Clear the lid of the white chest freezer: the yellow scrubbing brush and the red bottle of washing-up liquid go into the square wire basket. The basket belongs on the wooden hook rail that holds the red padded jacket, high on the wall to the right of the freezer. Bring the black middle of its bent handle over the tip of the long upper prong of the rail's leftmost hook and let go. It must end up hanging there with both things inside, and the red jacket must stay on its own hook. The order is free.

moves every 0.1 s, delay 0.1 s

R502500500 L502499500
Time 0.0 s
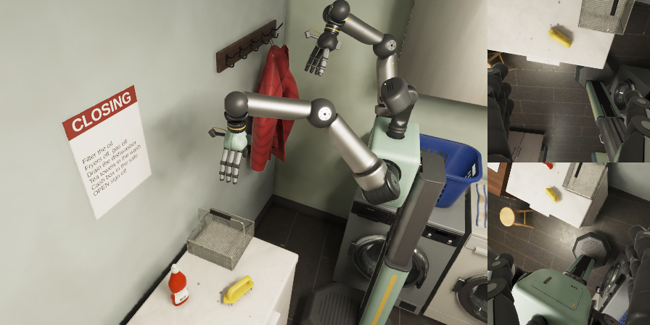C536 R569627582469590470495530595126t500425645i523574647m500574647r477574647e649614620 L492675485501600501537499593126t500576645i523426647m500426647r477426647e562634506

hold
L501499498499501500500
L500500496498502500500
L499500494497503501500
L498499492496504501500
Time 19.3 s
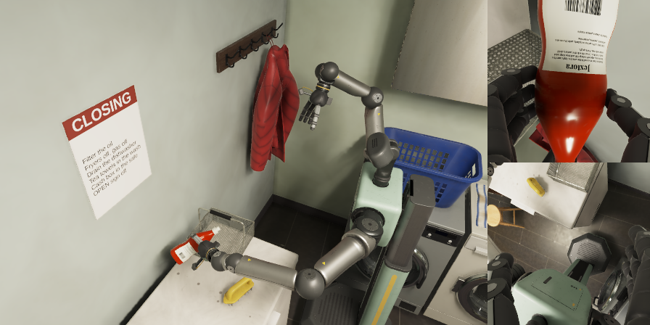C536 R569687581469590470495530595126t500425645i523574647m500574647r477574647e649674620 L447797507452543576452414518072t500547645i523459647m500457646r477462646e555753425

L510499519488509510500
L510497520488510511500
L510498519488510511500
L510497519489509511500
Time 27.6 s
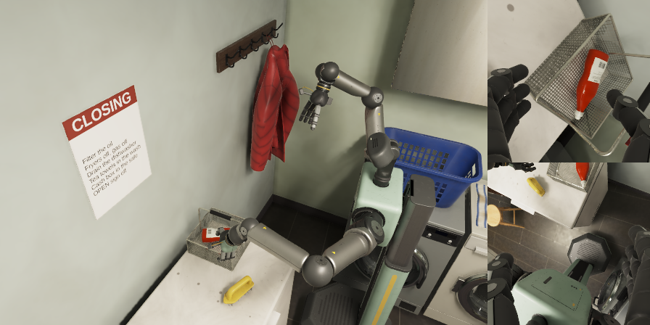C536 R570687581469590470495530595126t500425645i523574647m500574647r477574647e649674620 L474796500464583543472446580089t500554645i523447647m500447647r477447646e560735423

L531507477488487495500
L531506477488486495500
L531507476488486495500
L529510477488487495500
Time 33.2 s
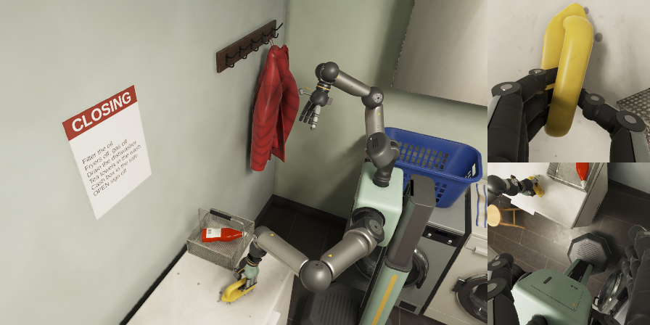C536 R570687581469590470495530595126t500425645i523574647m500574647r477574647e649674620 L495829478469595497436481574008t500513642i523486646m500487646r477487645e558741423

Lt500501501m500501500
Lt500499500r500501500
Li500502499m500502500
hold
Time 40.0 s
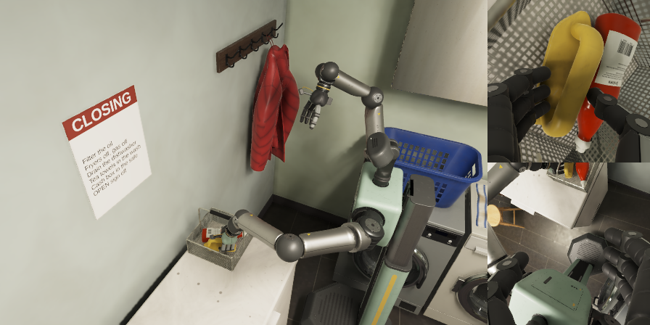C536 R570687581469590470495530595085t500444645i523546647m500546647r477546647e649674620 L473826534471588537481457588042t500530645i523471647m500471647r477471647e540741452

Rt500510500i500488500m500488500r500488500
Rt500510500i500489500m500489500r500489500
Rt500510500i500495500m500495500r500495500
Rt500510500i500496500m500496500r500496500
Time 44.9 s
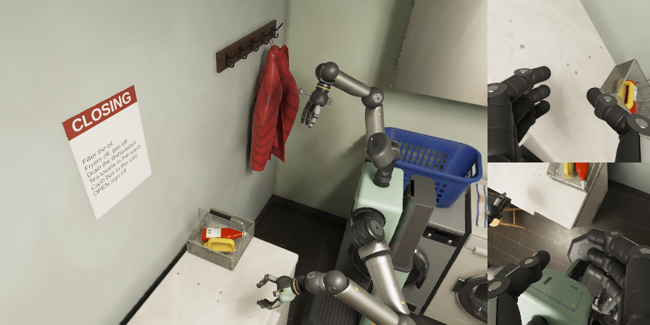C536 R569687581469590470495530595042t500469645i523529646m500529646r477529646e649674620 L516795442421558519479445581042t500530645i523471647m500471647r477471647e633784401

hold
hold
R503499501
R504499502
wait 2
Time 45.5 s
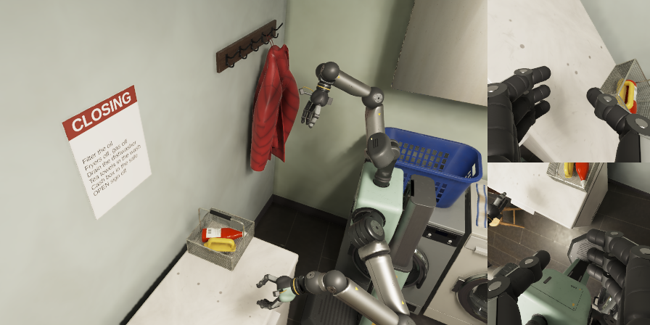C536 R570687581469590470495530595042t500469645i523529646m500529646r477529646e649674621 L516795442421558519479445581042t500530645i523471647m500471647r477471647e633784401

hold
hold
R501500500
R500501498499499499500
R498504495497497498500
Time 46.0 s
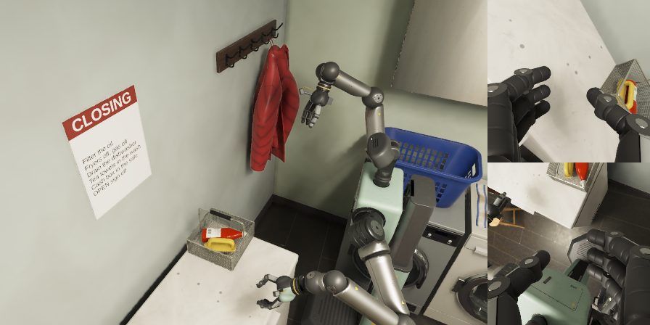C536 R570687581469590470495530595042t500469645i523529646m500529646r477529646e649674621 L516795442421559519479445581042t500530645i523471647m500471647r477471647e632784401

R495506492494495497500
R492508489492494496500e486505506
R489510486491493495500e484506506
R488511483489492495500e480509508
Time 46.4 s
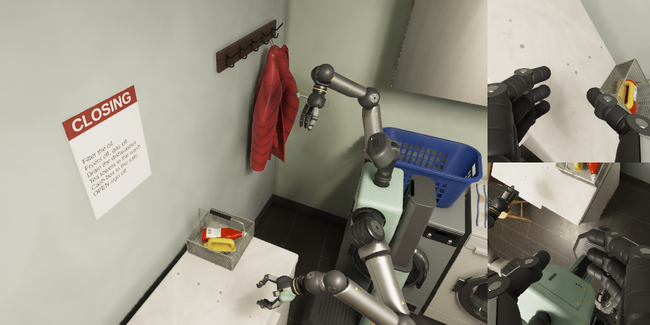C536 R567690578475589461491538592042t500469645i523529646m500529646r477529646e645676623 L516795442421559519479445581042t500530645i523471647m500471647r477471647e632784401

R486511481486491495500e476512511
R483511480484491495500e473514512
R480512479482491495500e472517513
R478512478480491495500e470521514
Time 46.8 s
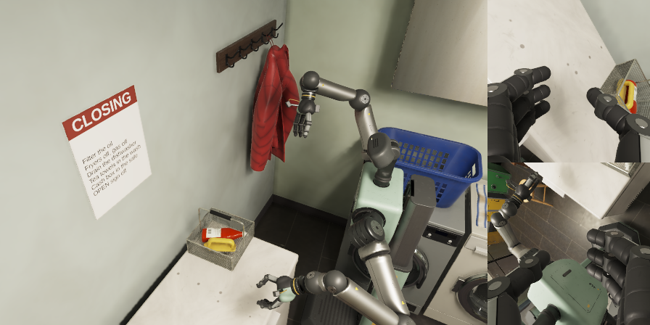C536 R561695569489581442483556581042t500469645i523529646m500529646r477529646e635681627 L516795442421558519479445581042t500530645i523471647m500471647r477471647e633784401

R476511479479492496500e470524515
R472511480477494496500e469527516
R468510483476497497500e469531516
R465511486475499498500e470533515
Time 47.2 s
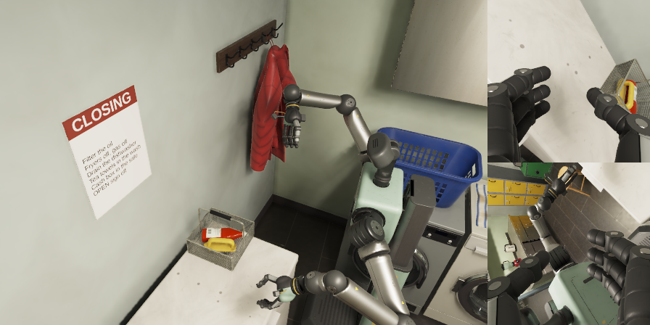C536 R549699558503559420479579558042t500469645i523529646m500529646r477529646e621692634 L516795442421559519479445581042t500530645i523471647m500471647r477471647e633784401

R462514489475502498500e471537515
R458517492476504499500e473540515
R457519497478507499500e476542514
R455524501479510499500e479544513
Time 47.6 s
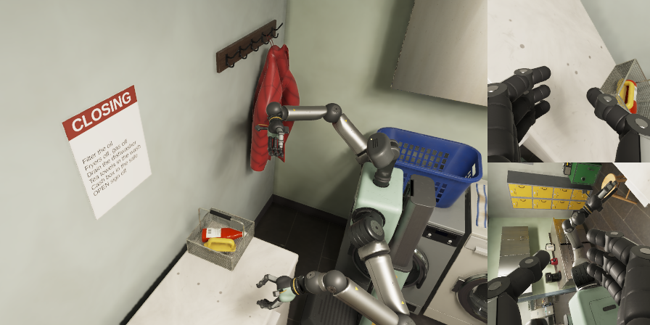C536 R532705553503527404483595526042t500469645i523529646m500529646r477529646e609707640 L516795442421559519479445581042t500530645i523471647m500471647r477471647e633784401

R454530505481513499500e481545513
R454534508483514499500e485546511
R455540511486516498500e488548511
R458545513489517498500e491546509
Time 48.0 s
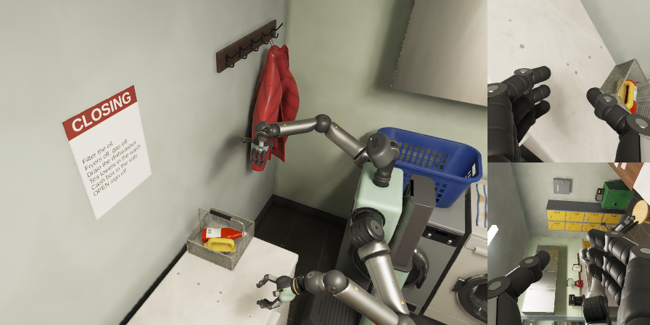C536 R511716554487499401486599501042t500469645i523529646m500529646r477529646e600727645 L516795442421559519479445581042t500530645i523471647m500471647r477471647e633784401

R461549514492517497500e493546507
R466552515495516496500e494543505
R471554516497515496500e498542504
R476553516499515496500e501538504
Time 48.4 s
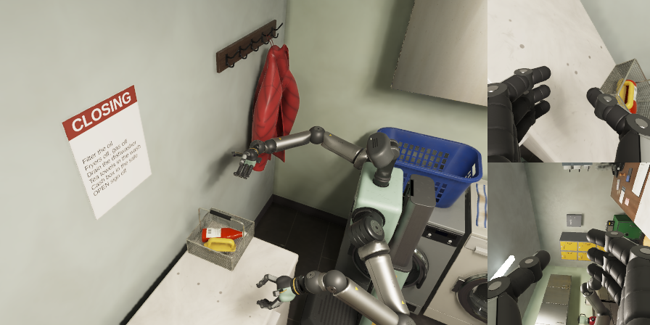C536 R493738560463488408490599491042t500469645i523529646m500529646r477529646e597746649 L516795442421558519479445581042t500530645i523471647m500471647r477471647e633784401

R481553515501514496500e503536504
R485551514502512495500e504534502
R489548512502510495500e503529500
R493542511503509496500e503523500
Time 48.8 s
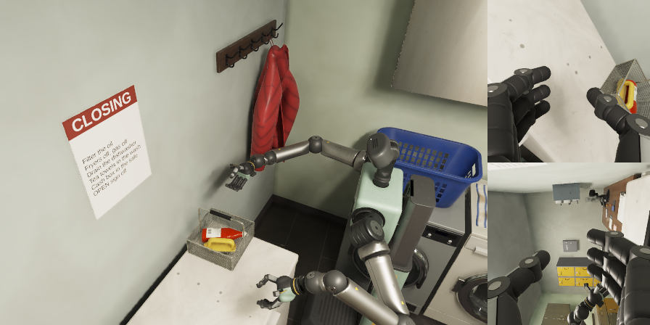C536 R482761567445491417495600493042t500469645i523529646m500529646r477529646e598763650 L516795442421559519479445581042t500530645i523471647m500471647r477471647e633784401

R496538509503507496500e504521500
R497530508503506497500e502516499
R499523506503504498500e502513499
R500514504502503498500
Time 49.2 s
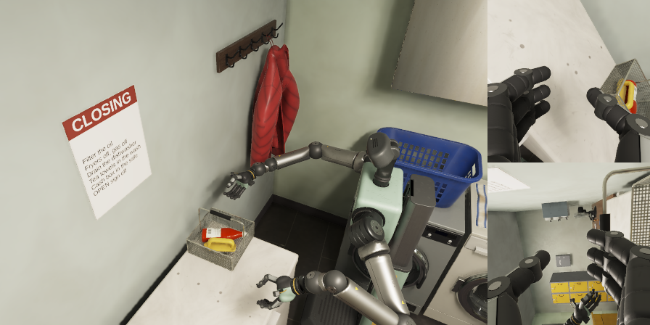C536 R479778571435498424500600497042t500469645i523529646m500529646r477529646e600771651 L516795442421558519479445581042t500530645i523471647m500471647r477471647e633784401

R501507503
hold
hold
hold
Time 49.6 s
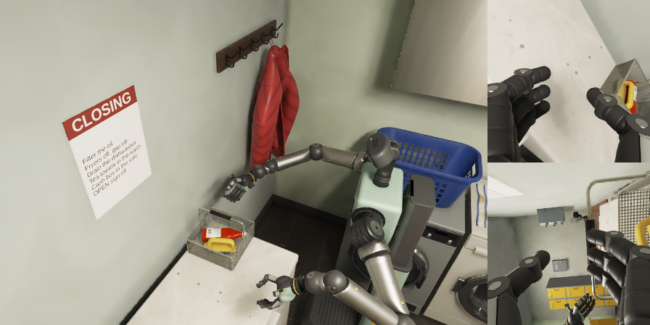C536 R479783572433500425502600499042t500469645i523529646m500529646r477529646e601774651 L516795442421558519479445581042t500530645i523471647m500471647r477471647e633784401

hold
R502499500
R501499500
hold
R501498500
hold
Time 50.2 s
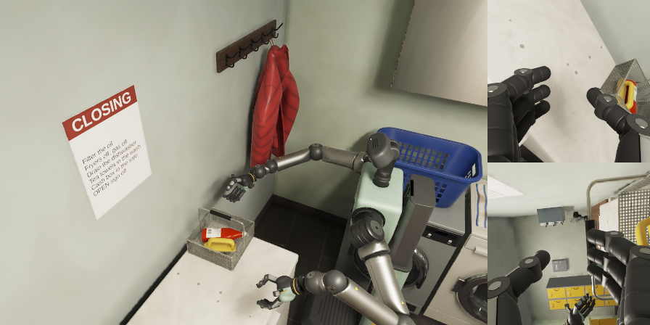C536 R479783572433500425502600499042t500469645i523529646m500529646r477529646e601773651 L516795442421559519479445581042t500530645i523471647m500471647r477471647e633784401

hold
Rt500498500i500497500m500504500r500504500
Ri500492502m500512500r500512500
Ri500484495
Ri500484495
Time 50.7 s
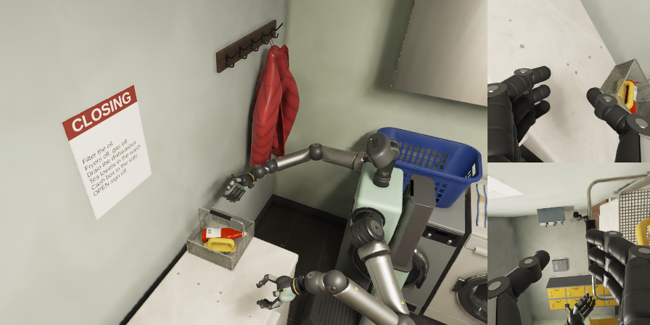C536 R479782572433500425502600499047t500468645i523526647m500533646r477533646e601773651 L516795442421558519479445581042t500530645i523471647m500471647r477471647e633784401

Ri500484494
Ri500485493
Ri500486493
Ri500486492
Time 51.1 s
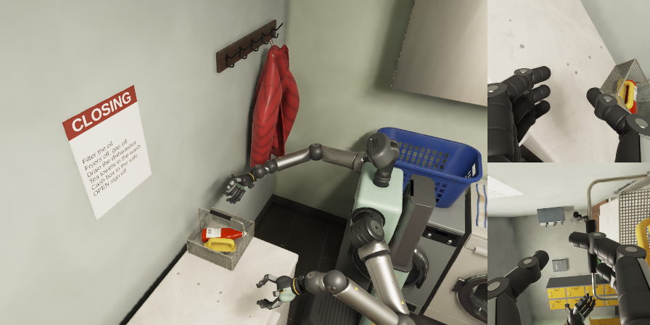C536 R479782572433500425502600499055t500467645i523507641m500540646r477540646e601773651 L516795442421558519479445581042t500530645i523471647m500471647r477471647e633784401

Ri500487491
Ri500487490
Ri500488490
Ri500489489
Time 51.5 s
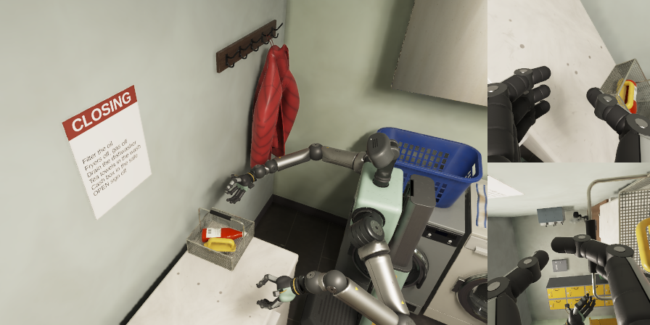C536 R479782572433500425502600499055t500467645i523491630m500540646r477540646e601773651 L516795442421558519479445581042t500530645i523471647m500471647r477471647e633784401

R501500500i500491490
R498502496500499501500i500494492
R494505490499499501500i500497493
R488509483498498502500i500499494
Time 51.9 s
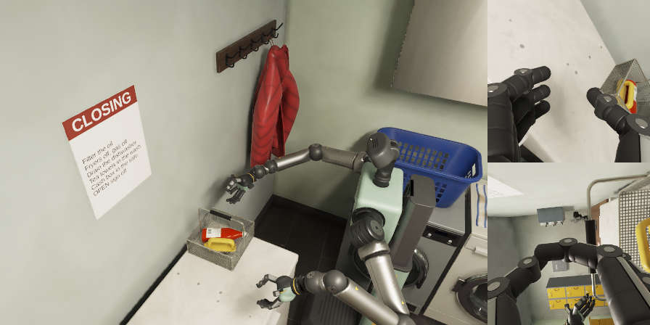C536 R478783571434500425501600499055t500467645i523479618m500540646r477540646e600774650 L516795442421558519479445581042t500530645i523471647m500471647r477471647e633784401

R484512477498497502500i500499495
R482514475497497502500i500500495
R482513475497498503500i500500495
R484509477i500500495
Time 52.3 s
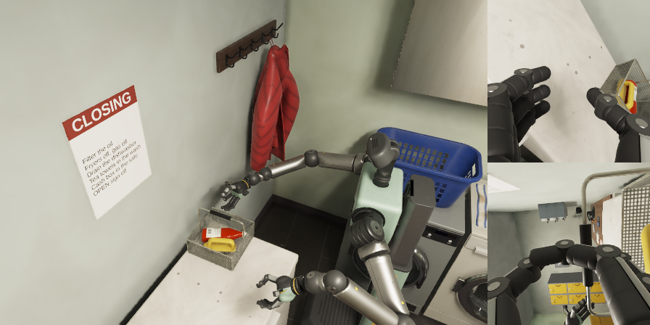C536 R471788562437496422499600496056t500467645i523478611m500540646r477540646e592778638 L516795442421559519479445581042t500530645i523471647m500471647r477471647e633784401

R486504479499499501500i500500494
R487500482i500500494
R488498484i500500495
R490497486i500501495
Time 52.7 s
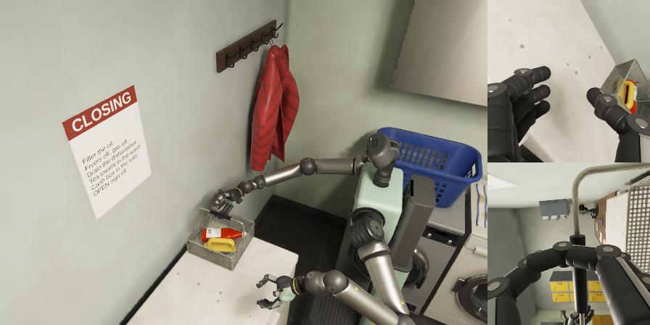C536 R464791552439493421497600494056t500467645i523478604m500540646r477540646e586780624 L516795442421559519479445581042t500530645i523471647m500471647r477471647e633784401

R492497488
R497498494
hold
hold
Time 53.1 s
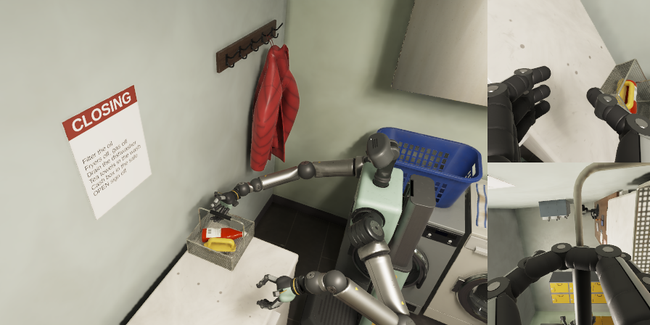C536 R460791547439493421497600494056t500467645i523479599m500540646r477540646e583779616 L516795442421559519479445581042t500530645i523471647m500471647r477471647e633784401

hold
hold
Rt500511500m500488501r500488501
Rm500490501r500490501
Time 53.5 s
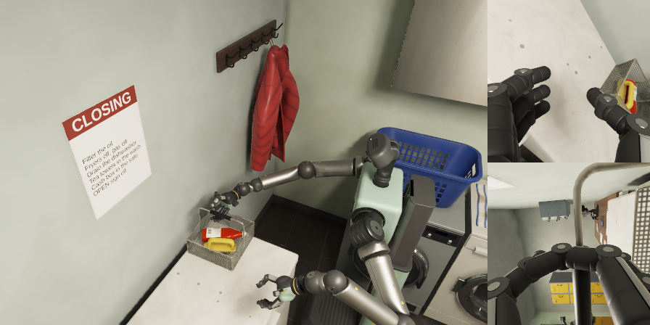C536 R460791547438493422497600494055t500468645i523479599m500540646r477540646e583779616 L516795442421559519479445581042t500530645i523471647m500471647r477471647e633784401

Rt500510500m500489501r500489501
Rm500489500r500489500
Rm500489500r500489500
Rm500488499r500488499
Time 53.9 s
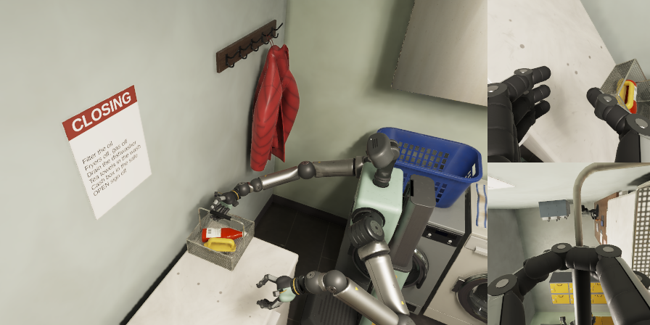C536 R460791547438493422497600494031t500478645i523479599m500526647r477526647e583779616 L516795442421558519479445581042t500530645i523471647m500471647r477471647e633784401

hold
hold
Rm500493499
Rm500490498
Rm500489497
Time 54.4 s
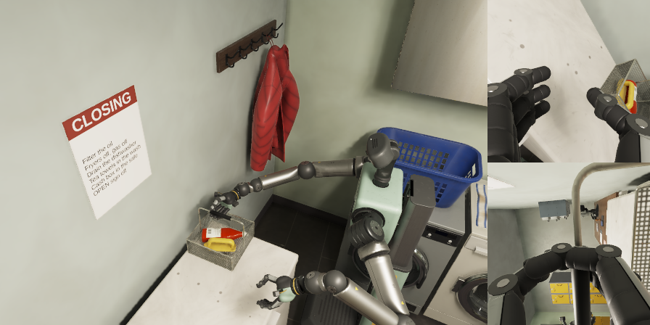C536 R460791547438493422497600494022t500479645i523479599m500518647r477517647e583780616 L516795442421559519479445581042t500530645i523471647m500471647r477471647e633784401

Rm500488497
R502496501500500501500m500488496
R501493500
R501490500499499502500m500490495
R501487499m500491496
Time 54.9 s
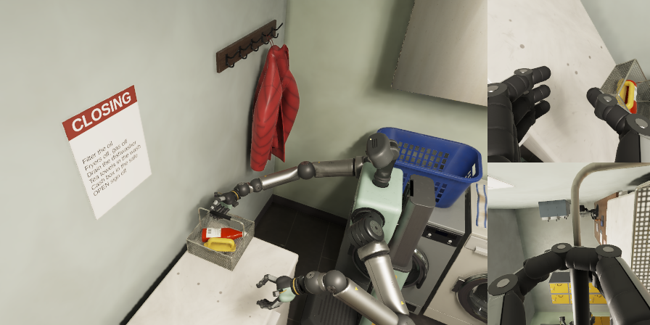C536 R460791547438493422497600494019t500479645i523479599m500516647r477517647e583779616 L515795442421559519479445581042t500530645i523471647m500471647r477471647e633784401

R501486498499499502500m500492496
R501485498m500493497
R500484498500499502500m500490497r500498500
R500483499500499502500m500488498r500496499
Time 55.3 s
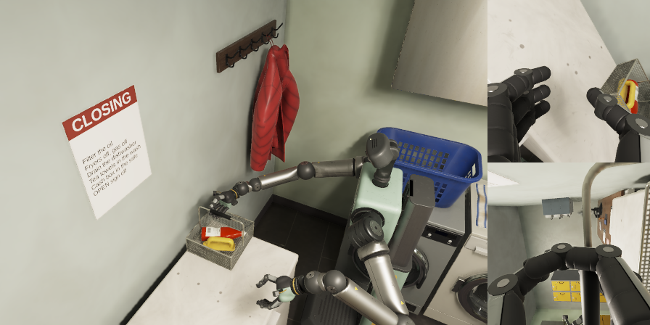C536 R459787546440491421495600492022t500479645i523479599m500518646r477518647e582778614 L515795442421559519479445581042t500530645i523471647m500471647r477471647e633784401

R501485498499499501500m500490500r500493499
R502489499m500491501r500489498
R503494500500499500500m500491500r500487497
Rm500490498r500485496
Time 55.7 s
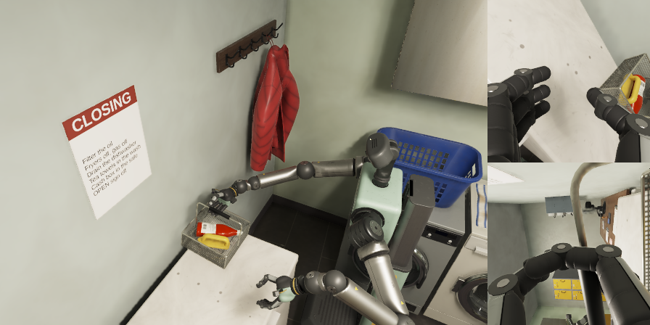C536 R458783546441489420493599491021t500479645i523479599m500517648r477519647e581777612 L515795442421559519479445581042t500530645i523471647m500471647r477471647e633784401

hold
hold
hold
hold
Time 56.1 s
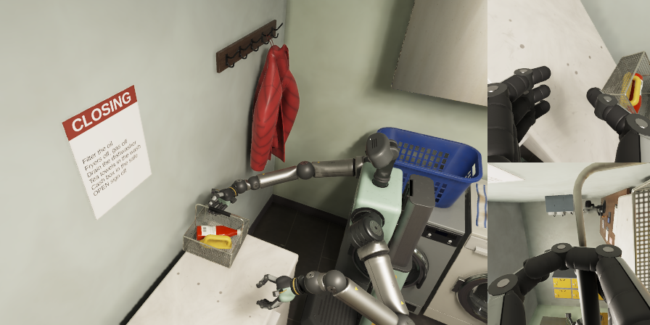C536 R458783546442489420493599492019t500479645i523479599m500516648r477513646e581776612 L515795442421559519479445581042t500530645i523471647m500471647r477471647e633784401

R504495501
hold
R504495501500500499500
R503496500
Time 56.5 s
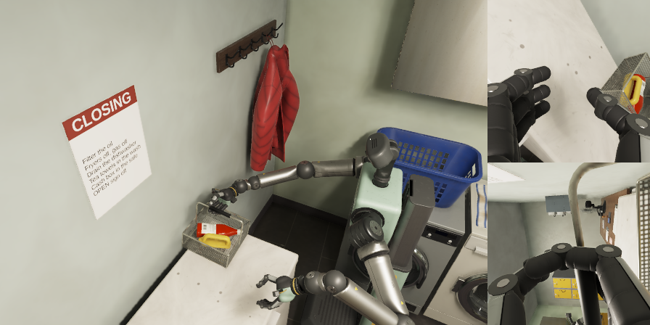C536 R459783546441489420493599492018t500479645i523479599m500514647r477513646e581776613 L515795442421559519479445581042t500530645i523471647m500471647r477471647e633784401

hold
R503495499 L502497500
R503491500e499494496 L502494500e497496500
R503486501e499488496 L503489501e497491500
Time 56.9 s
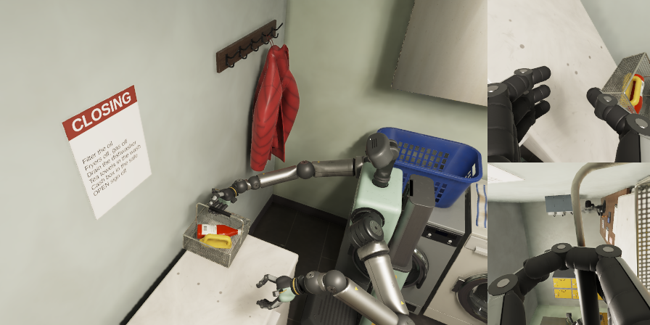C536 R459783546442489420493599491018t500479645i523479599m500514647r477513646e581776613 L515795442421559519479445581042t500530645i523471647m500471647r477471647e633784401

R503481501e498483495 L503484501e498485500
R503477501e498480496 L503479501e498481499
R503472500e498477497 L502475501e496477498
R503472500e498476498 L502474501e495477498
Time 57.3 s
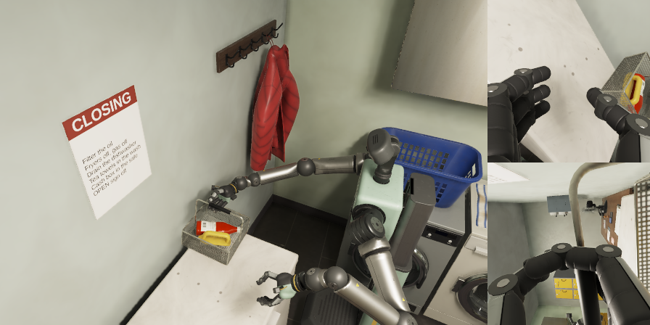C536 R458776546441489420493599491018t500479645i523479599m500514647r477513646e581771613 L516789442421559519479445581042t500530645i523471647m500471647r477471647e633778401

R503474500e499477497 L502476500e496478499
R503477500e499479496 L502479500e498480500
R503476500e499478496 L502479500e498479500
R503475500e498477496 L502478501e498478499
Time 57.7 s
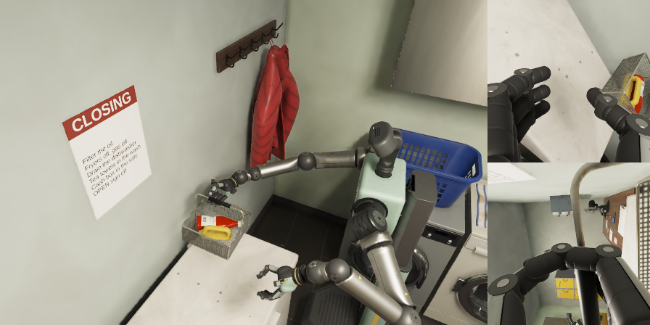C536 R458767546441489420493599491018t500479645i523479599m500514647r477513646e581761614 L515779442421559519479445581042t500530645i523471647m500471647r477471647e632769401

R503476501e498478496 L503479501e498479499
R503477501e499479496 L503479501e498481500
R503476501e499478496 L502478501e498479500
R504475500e498477496 L502477501e497478499
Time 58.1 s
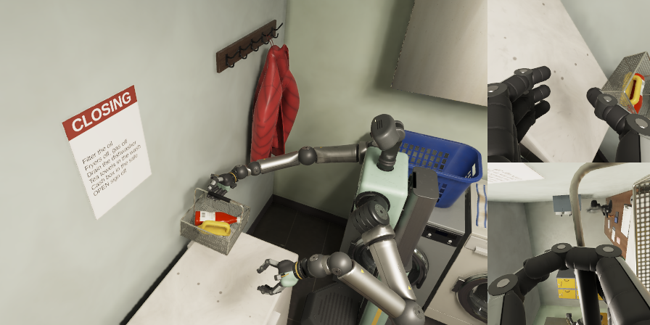C536 R458758546441489420493599491018t500479645i523479599m500514647r477513646e581753614 L515770442421559519479445581042t500530645i523471647m500471647r477471647e632761401

R503476500e498477496 L503478500e498479499
R503478500e498479495 L503481500e498481500
R503478501e499480495 L503481500e498481500
R503475501e499478496 L502478501e497479499
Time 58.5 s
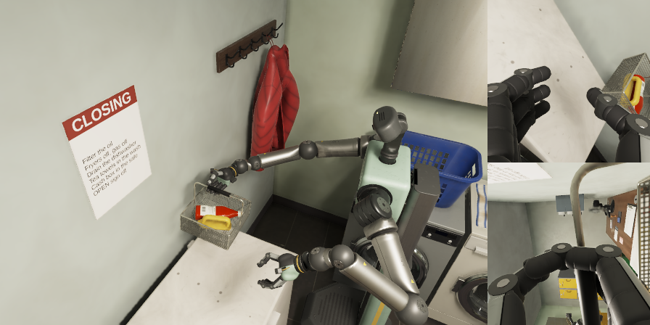C536 R459750546441489420493599492018t500479645i523479599m500514647r477513646e581744614 L516762442421559519479445581042t500530645i523471647m500471647r477471647e632752401

R503476500e498478495 L502478501e497479499
R504477500e498479495 L503479501e497480499
R503476501e499479495 L503479501e498479500
R503474501e499477496 L503477501e498478499
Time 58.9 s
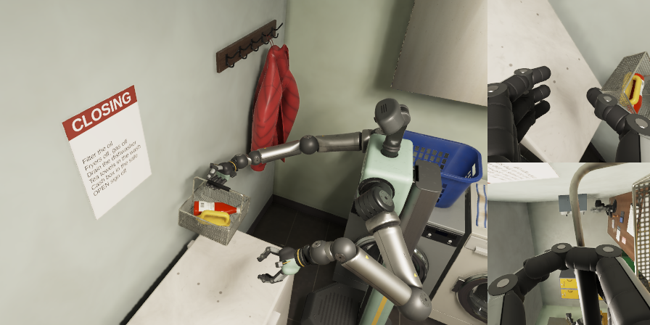C536 R458741546442489420493599491018t500479645i523479599m500514647r477513646e581736614 L515753442421559519479445581042t500530645i523471647m500471647r477471647e632744401

R504477500e498478495 L503479500e498479499
R504477500e498478495 L502480500e497480499
R503477501e498479495 L502480501e497480500
R503477501e498479494 L502480501e498480500
